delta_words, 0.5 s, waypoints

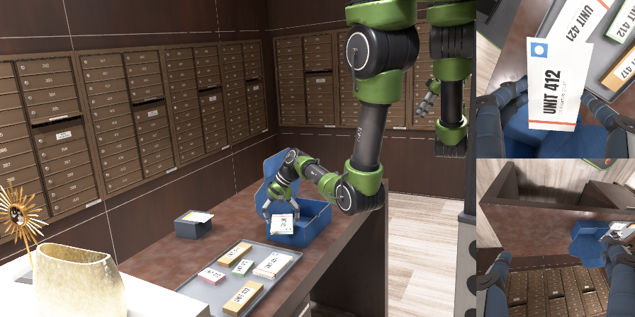R 718 311 1593, -56 83 10, -32 -11 -94, 126, tips 0 -75 146, 12 74 147, -12 74 147. L 98 604 1297, -1 100 0, -99 -1 14, 73, tips 0 44 145, 12 -45 147, -12 -45 147. Base. Camera 723, -3 26 96, 100 10 0

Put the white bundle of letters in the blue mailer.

R right 0i500500500m500500500 L right 68 up 5 away 126 cw 27 close 14t500486498i500512499m500512499 B500500500
